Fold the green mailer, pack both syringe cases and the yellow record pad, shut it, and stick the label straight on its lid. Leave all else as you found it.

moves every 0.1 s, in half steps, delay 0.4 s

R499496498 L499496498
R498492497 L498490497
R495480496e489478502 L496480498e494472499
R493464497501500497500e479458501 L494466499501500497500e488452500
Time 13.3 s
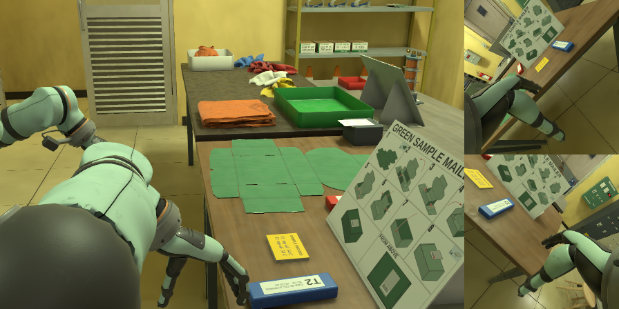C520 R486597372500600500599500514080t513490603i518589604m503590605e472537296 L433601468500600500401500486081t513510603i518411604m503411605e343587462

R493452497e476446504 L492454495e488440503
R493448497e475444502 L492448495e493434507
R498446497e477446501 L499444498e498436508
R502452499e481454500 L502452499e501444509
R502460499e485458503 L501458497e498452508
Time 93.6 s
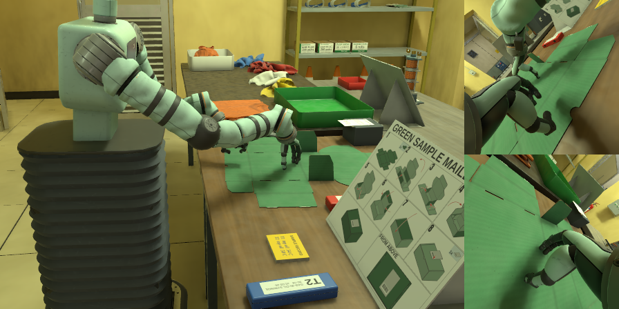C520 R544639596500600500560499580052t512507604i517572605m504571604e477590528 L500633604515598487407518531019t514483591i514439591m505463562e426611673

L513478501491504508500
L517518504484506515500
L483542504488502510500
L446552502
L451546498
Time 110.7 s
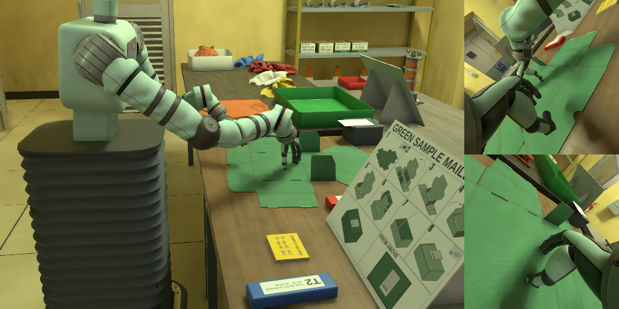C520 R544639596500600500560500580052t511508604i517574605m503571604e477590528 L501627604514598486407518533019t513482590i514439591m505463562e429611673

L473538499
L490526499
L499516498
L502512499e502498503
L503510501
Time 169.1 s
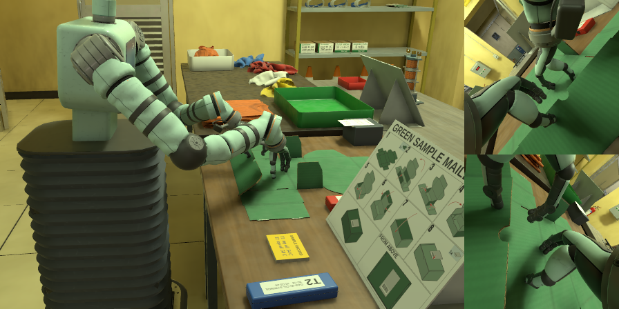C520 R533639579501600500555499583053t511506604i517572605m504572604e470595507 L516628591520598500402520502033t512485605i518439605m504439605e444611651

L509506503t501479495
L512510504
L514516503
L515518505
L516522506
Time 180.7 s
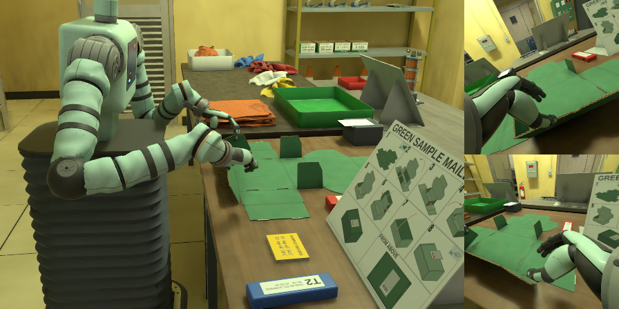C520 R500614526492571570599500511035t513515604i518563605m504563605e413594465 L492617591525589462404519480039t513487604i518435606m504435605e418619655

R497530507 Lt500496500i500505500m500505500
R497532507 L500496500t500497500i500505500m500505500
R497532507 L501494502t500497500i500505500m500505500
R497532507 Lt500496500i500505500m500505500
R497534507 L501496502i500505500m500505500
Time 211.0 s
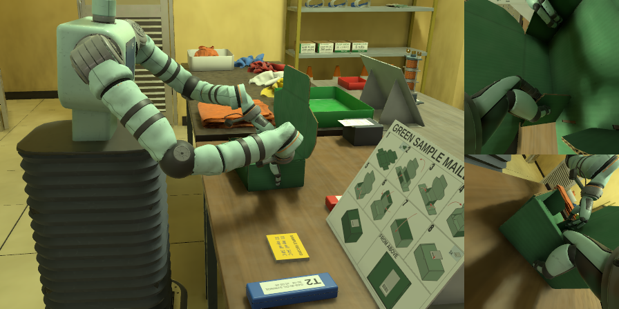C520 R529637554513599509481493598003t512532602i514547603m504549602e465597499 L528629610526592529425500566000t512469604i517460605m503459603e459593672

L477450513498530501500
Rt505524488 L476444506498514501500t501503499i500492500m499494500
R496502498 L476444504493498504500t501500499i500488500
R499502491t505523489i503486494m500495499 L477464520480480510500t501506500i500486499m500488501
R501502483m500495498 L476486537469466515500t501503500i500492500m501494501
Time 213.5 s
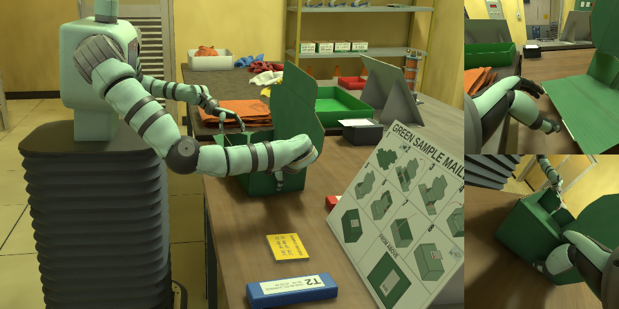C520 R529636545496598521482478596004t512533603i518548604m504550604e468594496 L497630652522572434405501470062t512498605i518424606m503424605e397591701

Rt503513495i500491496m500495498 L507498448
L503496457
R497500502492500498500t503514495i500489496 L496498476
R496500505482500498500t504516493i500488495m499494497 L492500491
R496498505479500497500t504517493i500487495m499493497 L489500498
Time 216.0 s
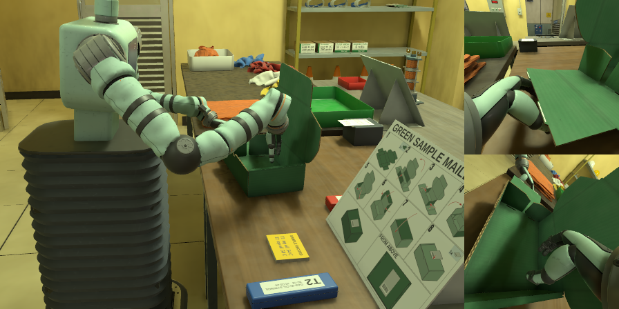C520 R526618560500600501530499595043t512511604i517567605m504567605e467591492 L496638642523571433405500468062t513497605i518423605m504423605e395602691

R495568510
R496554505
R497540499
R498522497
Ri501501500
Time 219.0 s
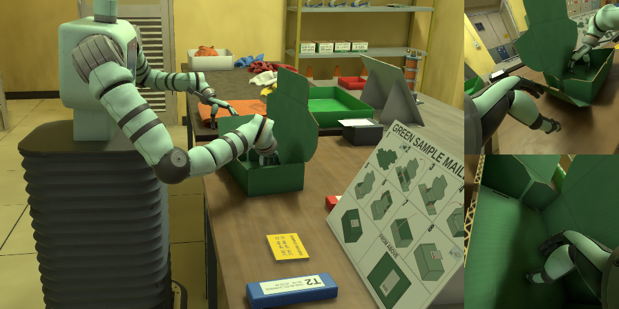C520 R524639569500600500549500587044t513511605i518569606m503567605e460602501 L490616631505587450403517519060t513497605i518425605m504424605e407588705

Rt501499500 L530472473526552488500e582478483
Ri500499500 L531474470526552488500
L533478467527550490500
Ri499498500 L534480464526550488500i500501499
L533482462522546490500m500499500
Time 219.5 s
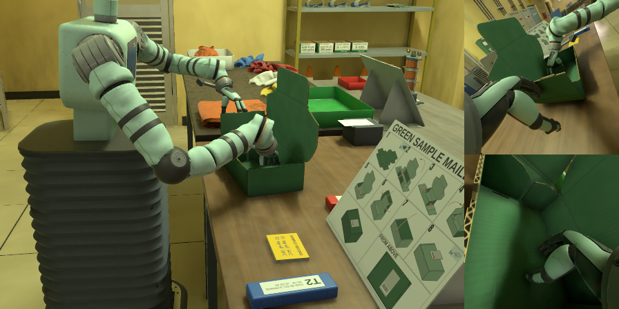C520 R524639569500600500549500587044t513511605i518569606m504567605e460602501 L497609627496596474428515567061t513497605i518424606m504424605e431573708

L526490459517534494500
Ri500498499 L519500456509516496500
L515508454
Ri500498499 L513514454
Ri500501500 L510520457m500498500
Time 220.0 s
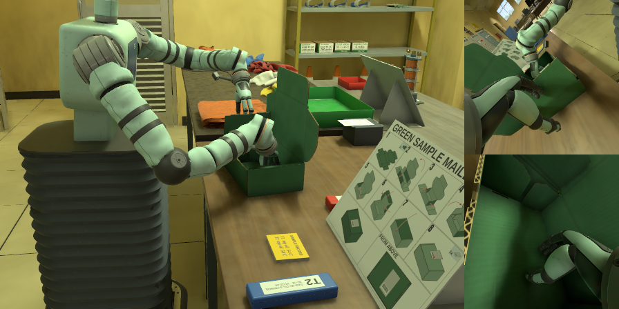C520 R524639569500600500549500587044t513511605i518568606m504567605e460602501 L506605618499600498467502594060t513497605i518424605m504424605e454569699

L511528462m500496500
L510534467
Rt500499500 L507540474i500497500
Rm500502500 L504542483
L502540492
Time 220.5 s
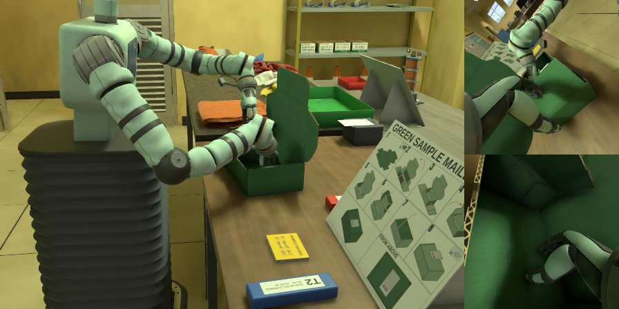C520 R524639569500600500549500587043t513511605i518567605m504568605e460602501 L510609607500600501471499596060t513497605i518425605m504424605e463571689

Rt500499500 L501530497
L500514500
Ri500500501
Rm499501501 Lm499499501
Li500501500
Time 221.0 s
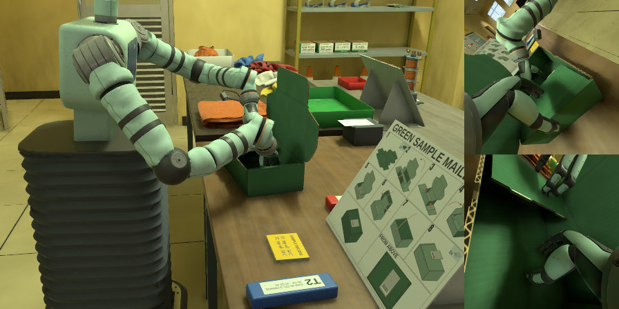C520 R524639569500600500549500587044t513511604i518568605m504569605e460602501 L512620602500600500471500596061t513497605i518423605m504423605e464578683

Rm499500501 L500498500500500500500m499500501
Rm500500501
Ri501500500 L499504498i500501501m501500500
L501512497t500492500i500507500m501503499
Rm500500501 L501518497t501482499i499514500m501506499
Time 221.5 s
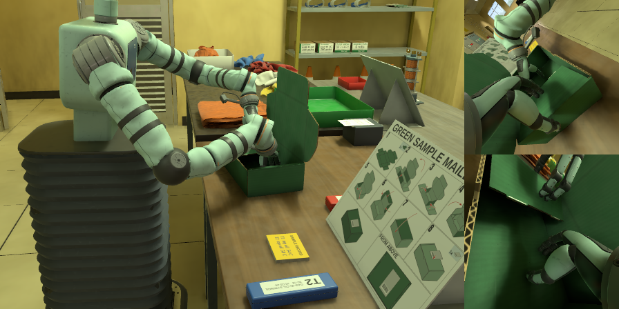C520 R524639569500600501549499587044t513511604i517567605m503569605e460602500 L512621602501600500471500596062t513497605i518423605m503422606e463579683

Ri501501500 L501518497t502469496i499521498m500511499
L501518497t502472494i499522497m500512499
L499518496t502474494m500509499
Rm500500501 L501520494m500507499
Ri500501500 L501522494t501482496i500506499m500505500
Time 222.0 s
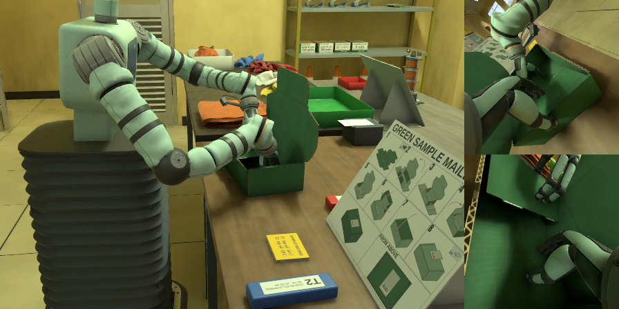C520 R524639569500600501549499587044t513511604i518567605m503568605e460602500 L512623602500600500471500596052t513491605i518428605m504425605e463581682

L501520494t501486497i501502500m500502500
L501520494t500491499i501497501m500499501
L499522496t501485496i500499500m499500500
Rt501500501 L499520498t501484496i500501500e488518493
Rm501500501 L498514501494500499500t502475493i500510498m500504499
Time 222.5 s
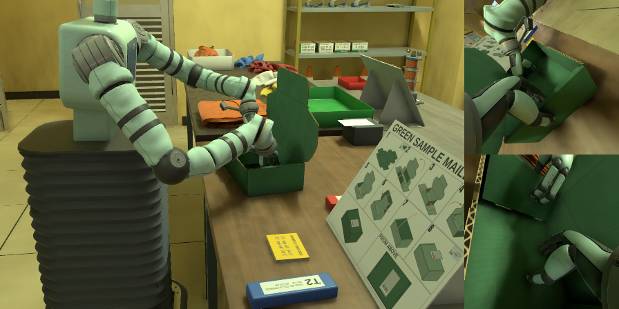C520 R524639570501600500549499587044t512510604i518567605m503567605e460602501 L512628603500600501471500596028t513483604i517446603m504439604e462583681

Ri500501500 L499506506489500498500t503468488i500516495m501507498
Rt501500500 L498500508486500497500
L498496508485500495500t504468486i499520492m500510497
Rt501500500 L498496508484502494500t503471487i499522492m500509498
Ri500499500 L500494507484502494500t503472487i498524490m500511497
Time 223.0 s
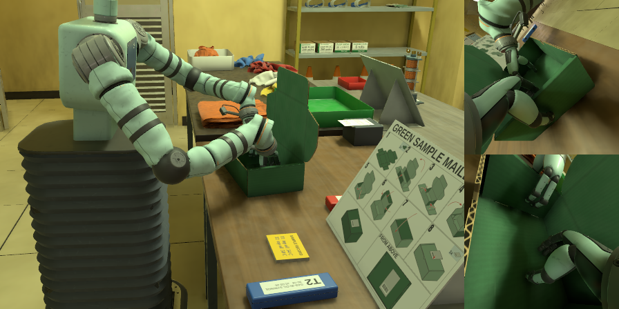C520 R524639569501600500549500587044t512511605i518568605m503568605e460602501 L511632604501600498471502596023t513478603i518446604m503440604e459586681

L497494507482500495500i497525490
L496494505482500495500t502472487i493524490m500511497
L497492502485500495500t502473487i494518492
Rt500501500m500501500 L500492500i497519491
Ri499500500 Lt504473486i497521490m501509497
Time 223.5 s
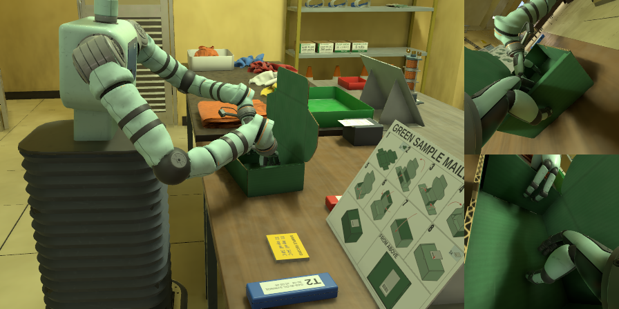C520 R524639569500600500549500587044t513511605i518568605m504568605e460602501 L511632606505598483472517594010t515471602i524448604m504447603e453589685

hold
Lt505472485i499522489m501510496
L500494500
Rm500500501
Ri500499500
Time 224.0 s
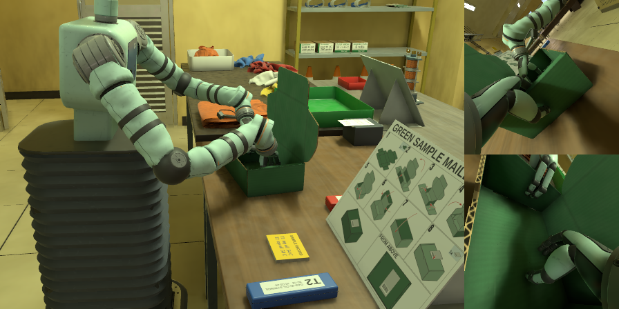C520 R524639569500600500549500587044t513511604i518568605m503568605e460602501 L511631607508597475472526593004t512467602i518452604m504450603e448591687

hold
L498492501
Lt505472485m499510495
Rt501501500
Rm500500501
Li497523488m501511494
L500494500502500499500t505474486i497522489
L503504498513500494500t505477488i498520490m501510494
L509514496524498489500t504483493i498514494m500507496
L512524497528498489500t501494498i500505498m500502499
Rm501499501 L515532497528498489500t499499500i501500500m500500501
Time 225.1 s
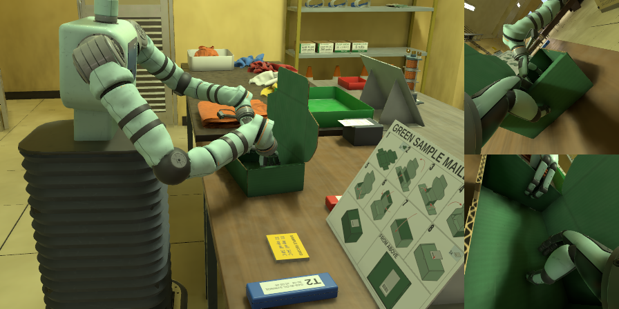C520 R524639569500600500549500587044t513511604i518568605m503568605e460602501 L511631607508597476472526593003t513467603i519452605m503451604e448591687

L512534497517498494500i501500500m500500501
L505522497506498498500t498501501i499499501m500497502
Rt502500501 L501514497t499494499i499502500m500498501
Rt502501501 L499516498t500488497i499505498m501500500
L500520500i500507497m500502499
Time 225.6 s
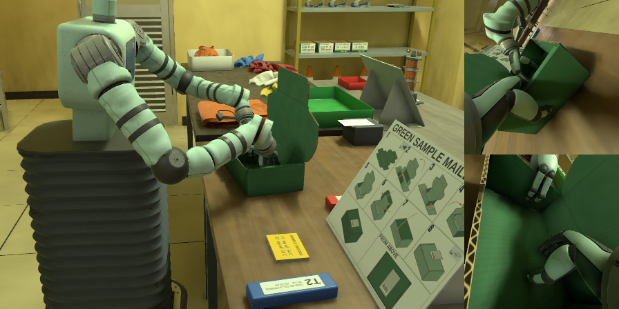C520 R524639569501600500549499587043t512512604i517567605m503569605e460602501 L513634607517598495473509596006t515469603i518452605m503451603e452590684

L500524500t500490497i500504498m500501499
Ri500501500 Lt500492498i500502500
Rm500499500 Lt500493498i500501500
Rt502499500 L500522500
Lt500494498i500501499m500499501
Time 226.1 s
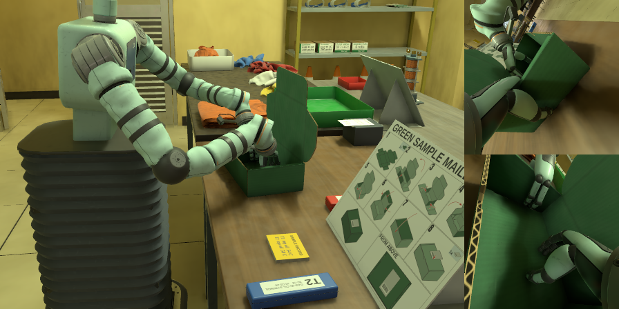C520 R524639569501600500549500587043t512512605i518567605m504568606e460602501 L514637606517598498472507596007t513471605i517453604m504450604e452591683

Rt503499500
Rm501498500
R498510497 L500520500t501491498i500502500
R498494497t503499500 L497514499498502508500t501489497i500504499m500501499
R499478498 L494506499495502515500m500502499
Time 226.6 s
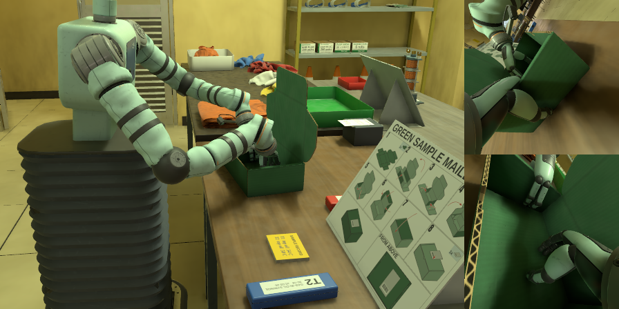C520 R524639569500600500549500587043t512512605i518568605m503568605e460602501 L514637606517599498472507596008t513472605i518453605m503450604e453591683

R500476512t500499500 L492500498495502518500
R496486524500502500500t498500500m499501500 L491494494493502519500t502492498i499502499m501500500
R491492527 L496492486496498512500t503494498m500499500
R490494528 L499494477498494504500t503495499i500502499m500498501
R491496530 L503498472498494501500t502496499i500502499
R492496529500502500500 L508498471500494500500t502495499
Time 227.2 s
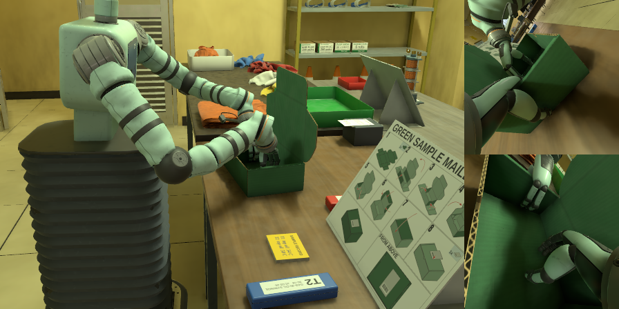C520 R524636570500600500549500587043t515511605i517568605m504566605e461601500 L513637606508600496472506596006t511471604i518453605m503451604e454589683

R496496527 L509498473499494498500i500503499
R494498528e502506525 L509498473499494498500m500501500
R492498529 L509498473498494501500
R493496526502502499500 L507498474498494501500
R495496515 L506498472499494498500t501495499i500502500
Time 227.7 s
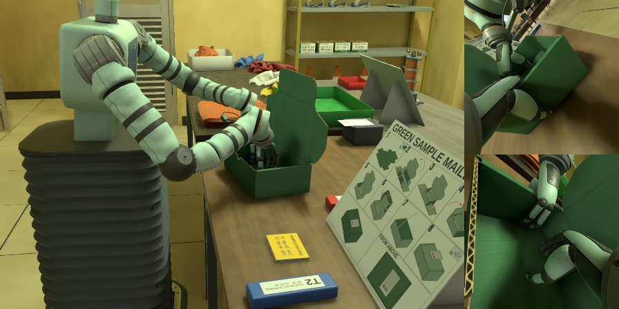C520 R523635578500600500550500586044t513511605i517568605m503567605e463602505 L514636600502600494468506594008t512471604i518452605m504449605e458589679

L506496472t501496499m500499500
L506494480501498502500t501497499i500501500
hold
Ri500499500 Lt501497499
Li500499500
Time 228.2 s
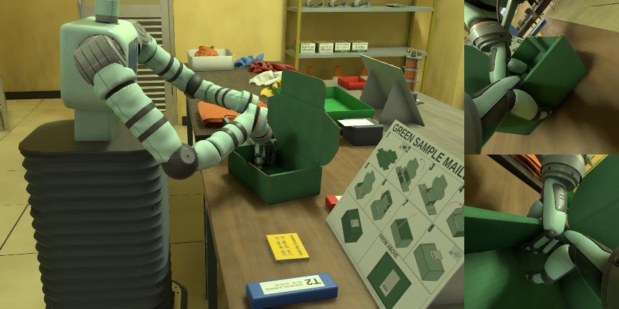C520 R522635584500600500552500586044t513511605i518568605m503567605e463603510 L516637594503600494463507593007t512471605i518452605m504450605e460591673

L502494499t501496499i499500500
L500494512502504503500t501495499i500501499
Ri501500500 L500494529502508503500t501493499i500503499m500501500
L500494540504508502500
L501494545502508503500t501493498i500503499
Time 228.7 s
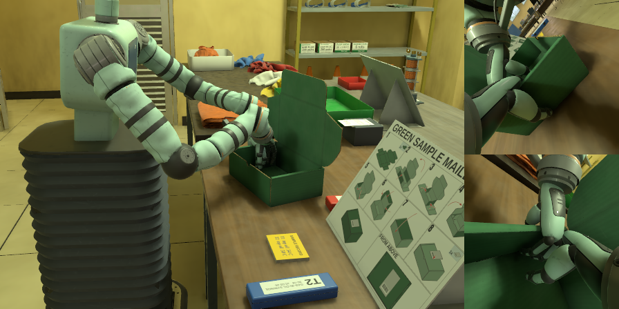C520 R522634584498600503552499585044t513511605i517567605m503567605e463603510 L517637591505600493461509592009t512472605i518452605m504449605e460592672

R497498499498498497500 L498496544499510503500t501495498
R497498499499498498500 L497496543499508503500t502496499i500501500
L496496541501508502500t501497499
Ri499500500 L496498541500508500500t501497499m500499500
L494498542498508501500t501498499i499500499
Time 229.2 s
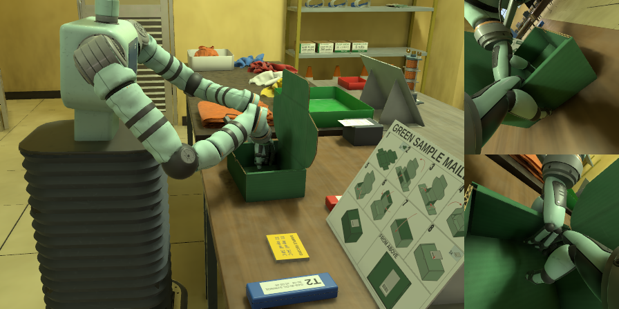C520 R522635585499600501552500586044t513511605i518567605m503567605e463603511 L517637599504600494467507594007t512471605i518452605m504449605e459589677

L494498542498508501500
L496498541500508500500
L496496538500508500500t501494499i500503500m500501500
L496496538500508500500t501490497i500506498m500502499
L496498538500508500500t501486495i500509497m500504498
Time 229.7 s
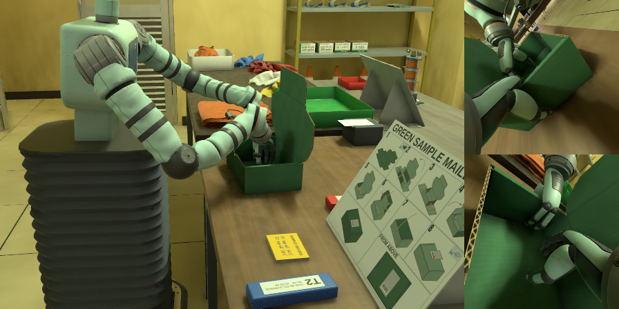C520 R522635585500600500551500586044t513511605i518568605m503567605e463603511 L516637611502600493474507596008t512471604i518452605m504449605e456587684

L495498522t501488496i500507497m500503499
Lt501491497i500505499m500501500
L499496498t501492498i500504499
Lt501493498i499503499
Lt501495499i499502499m500499500
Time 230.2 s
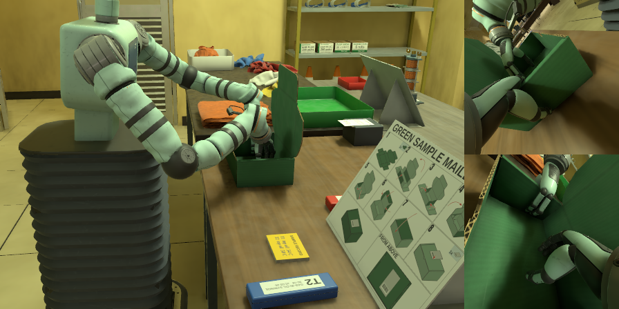C520 R522635585500600500551500586044t513511605i517568605m503567605e463603511 L515637622502600493482507598006t512470604i518453605m504450604e453585689

Lt501496499i500501499
R498496497 L497498499t501497499i500501500
L497500499t501498499
Li500501500
hold
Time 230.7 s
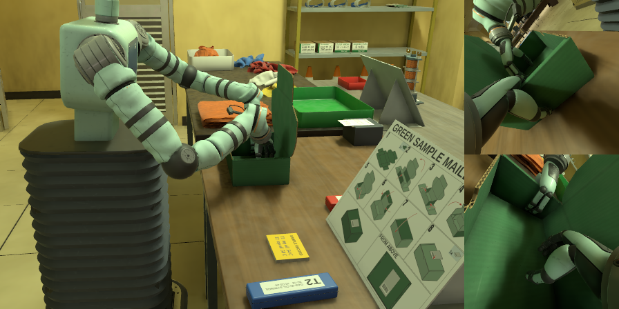C520 R522635585500600500551500586044t513511605i517568605m503567605e463603511 L515637623502600493482507598006t512470604i518452605m504450604e453585689

Lt501496499i500502499
Lt501493499i500503499m500501500
L496496498500504500500t500497499i500502499
L492494498500508500500t500501500i500499500m500499500
L491490497500508500500
L491488497500508500500t500502500i500498500m500498500
L491472497498508501500t500500499i499500500m500499500
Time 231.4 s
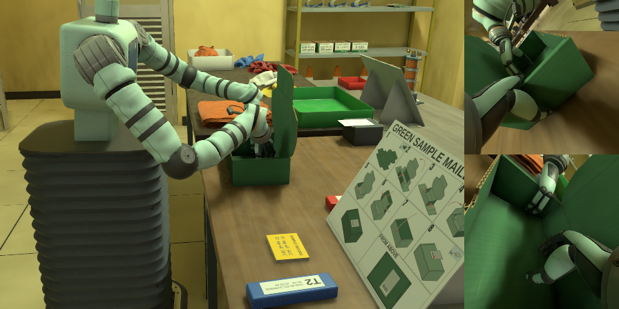C520 R522635585500600500551500586044t513511605i517568605m503567605e463603510 L515637623502600493482507598007t512471604i518452605m503449605e453585689

L492442498t500501500i500499500m500499500
L492422498t500505500i500495500m500495500
L493418500t501511500i500488500m500489500
R496490501500496500500t500499500i500501500m500501500 L495424510499490498500t501505500i500493500m500494500
R492478503499490498500 L496436531494470499500t501508500i500491500m500491500
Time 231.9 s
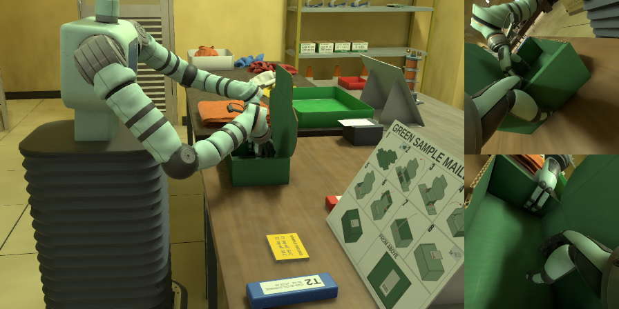C520 R522635585500600500551500586044t513511605i517568605m503567605e463603510 L513634623501600493490507599011t512473604i518450605m503448605e453583690

R484478513499476496500t500495500i500506500m500506500 L494448549492456498500t500509500i500491500m500491500
R472492523499458491500t500495500 L493454559491448497500m500493500
R464504528499446491500t500495500 L497458557486444497500
R462508530497442492500t500493500i500506500m500506500 L502464547482446502500
R467510526497448492500t500495500i500504500m500504500 L507474533477450508500
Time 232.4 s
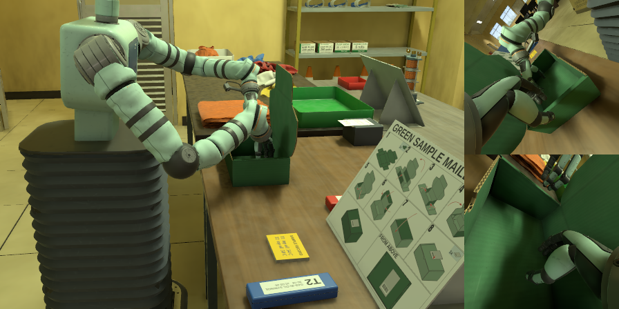C520 R521633585500600500548500588045t513510605i517568605m503568605e464602510 L512614626503600492479509597028t513480604i518441605m503439605e452573698

R474512519498460494500t500493500i500507500m500507500e503500519 L511482521470454512500e469506511
R484514513501474497500 L513486516467456515500
R493518504i500503500 L513488513467456515500
R497520499 L512488511467456515500
R498522497 L509486511467456515500
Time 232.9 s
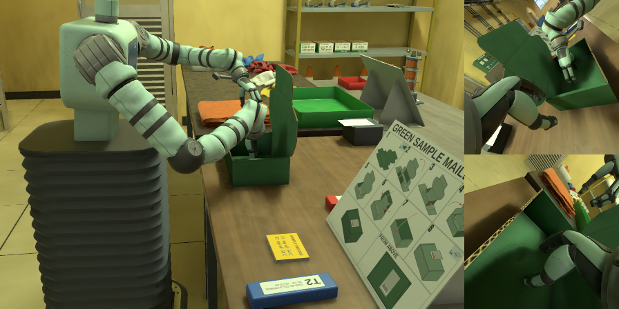C520 R512634593509600500502500600061t513502605i518576605m503576605e467600512 L513603639508598480435521573043t512489604i518433605m503433605e436565710

R498516497 L510486512467454515500
L513490513467454515500
R501516497497500499500 L515490512465456516500
Ri502501500 L514490510465456516500e480546487
R499516496t502501500 L514490510467454515500
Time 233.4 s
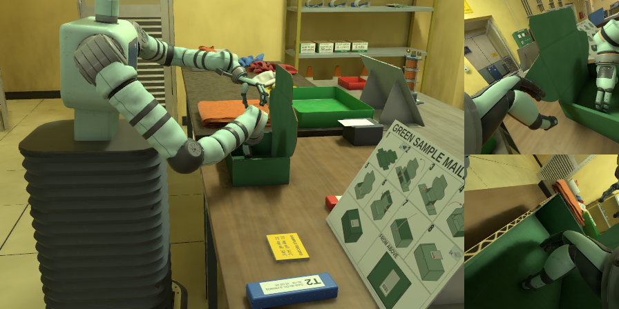C520 R511639595510599502490499600070t512498605i517580605m503581605e466601515 L516600643509587452408526530043t512489604i518433605m503432605e430567711

L512488511467454515500
L520490506470460512500
Ri502501500 L536492500478470510500
L546494489487482506500
L544494472494492502500
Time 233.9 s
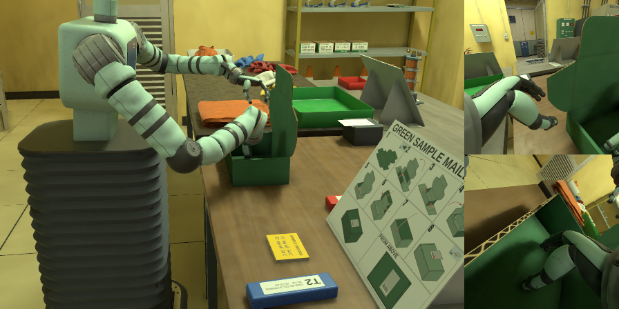C520 R511639595510599502490499600070t512497604i517580605m503581605e466601515 L520597646523570432403513481043t512489604i518433605m503432605e425576709

L531496456
L513496446
Rt502502500 L502496456
Rt502502501i502501501 L500496478
hold
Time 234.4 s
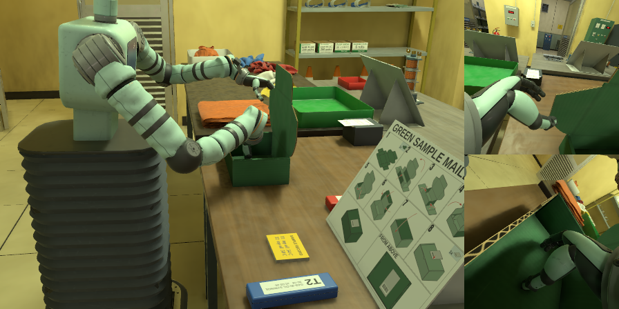C520 R511639595510599502490499600071t512497604i517580605m503581605e466601515 L529595645534559427409500457043t512489604i518433605m503432605e431586701

hold
hold
Rt501501500i502503499
Rt501507501i501499500m500497500
Rt501513501i500494501m500495500 L501498502
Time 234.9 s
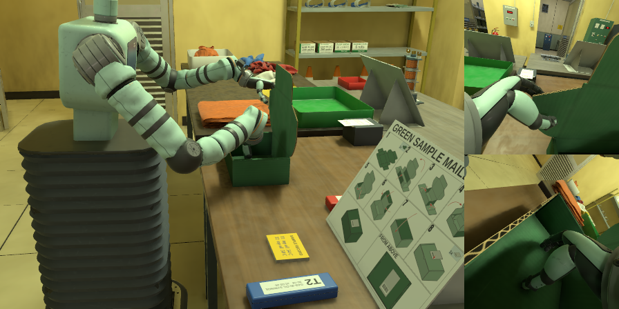C520 R511639595510599502490499600070t512498604i517581606m503581605e466601515 L532595635535559427410500457043t512489604i518433605m503432605e436590696

Rt501516501i500492501m500495500
Rt501513501i500493501
R499516498t501510501i501494501m501500500
Rt501507500i501496500m500502500 L502500499
Rt501504500i501498500m500503500 L496500498
Rt501503500 L472500497500498500500
Rt501502500m500502500 L449500495
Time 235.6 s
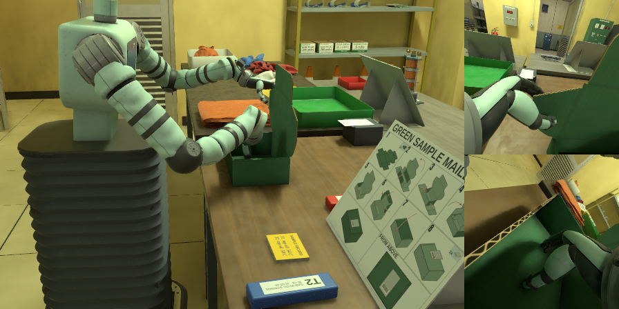C520 R511639595510599502490499600066t512499605i517581606m503576605e466601515 L532595636535559427410500457043t512489604i518433605m503432605e436590696

Rm500502500 L441500493500498500500
Rt501501500i501499500 L441502486500496500500
Rt501501501 L446504473501488502500
L456504462501478502500m500502500
L469502449500470500500
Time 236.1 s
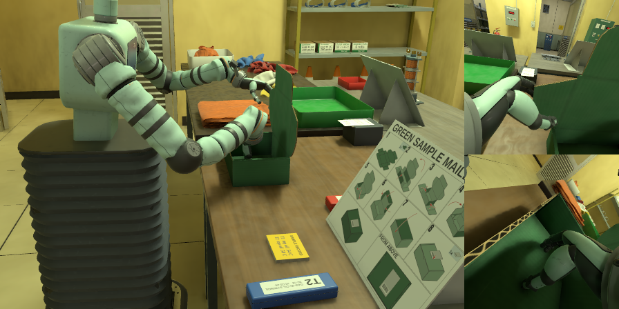C520 R511639595510599502490499600068t512498604i517581605m503579605e466601515 L525595635536559428410500456044t512489604i518433605m503432605e431591697

Rm500501500 L481498438500466500500m500504500
L496494431500468500500
L507492431500470500500e538546387
L520492435500472500500i501504500e543530393
Rt501501500 L529494438500476500500i501505500m500499500e543516401
